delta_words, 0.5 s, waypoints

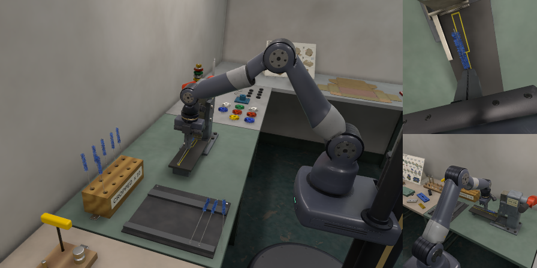R -17 589 1031, -1 100 5, 96 3 -26, 1. Base. Camera 660, 3 46 89, 100 -6 0

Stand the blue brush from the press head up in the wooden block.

R left 60 up 78 near 89 tipaway 26 ccw 17 tipleft 9 close 1 B500500500
